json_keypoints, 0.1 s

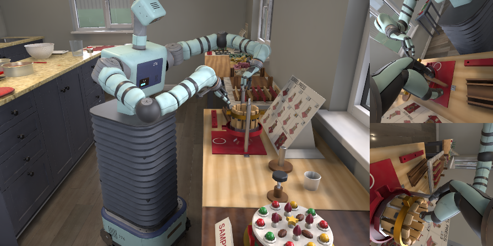R 486 98 213, 56 34 -75, -50 86 2, 19, tips 13 17 104, 13 61 105, 5 37 62. L 482 310 214, -4 1 -100, 20 98 1, 19, tips 13 -17 104, 13 -62 105, 5 -36 62. Base. Camera 1031 -1042 629, -52 76 -39, 83 56 -2
{"right": {"points": [419.0, 56.7, 303.3, 496.2, 80.9, 212.6, 476.5, 114.7, 213.2], "thumb": [12.9, 17.4, 104.2], "index": [12.8, 61.4, 105.0], "middle": [5.4, 36.8, 61.9]}, "left": {"points": [486.9, 308.0, 334.3, 485.9, 328.8, 214.5, 478.1, 290.6, 214.3], "thumb": [13.1, -17.4, 104.4], "index": [12.8, -61.6, 105.3], "middle": [5.2, -36.3, 62.3]}, "base": [0.0, 0.0, 0.000]}

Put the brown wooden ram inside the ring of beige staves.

{"right": {"points": [419.2, 56.7, 303.1, 496.5, 80.9, 212.4, 476.8, 114.5, 213.1], "thumb": [12.6, 17.7, 104.2], "index": [12.8, 61.2, 105.0], "middle": [5.4, 36.9, 62.1]}, "left": {"points": [432.4, 304.0, 333.6, 438.4, 323.4, 213.7, 423.1, 287.6, 213.5], "thumb": [13.2, -17.3, 104.5], "index": [12.6, -61.5, 105.3], "middle": [5.2, -36.4, 61.9]}}
